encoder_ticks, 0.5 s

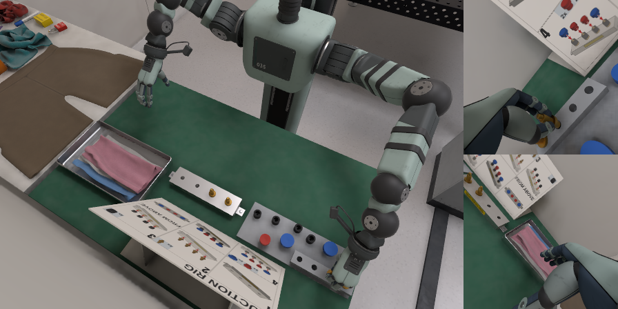R joints 156 56 56 130 72 -7 -21, 431 -246 176, -1 0 -100, 100 1 -1, 81, tips 12 -11 103, 18 88 105, 4 90 105, -11 90 102. L joints 130 47 25 74 29 -15 -53, 615 429 59, 0 0 -100, -100 -2 0, 5, tips 14 -29 104, 21 -48 106, 5 -46 104, -8 -37 46. Torso joints 618. Base. Camera 832 267 802, -45 -27 -85, -51 86 -1
3825,2686,2681,3522,2871,1970,1812,81,12,-11,103,18,88,105,4,90,105,-11,90,102,3531,2578,2336,2895,2382,1875,1442,5,14,-29,104,21,-48,106,5,-46,104,-8,-37,46,618,0,0,2048

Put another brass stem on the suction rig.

3825,2686,2682,3522,2872,1969,1812,81,12,-11,103,18,89,104,4,89,105,-11,90,102,3592,2541,2383,2990,2465,1918,1512,0,15,-39,101,18,-37,102,5,-44,103,-8,-37,46,617,0,0,2048
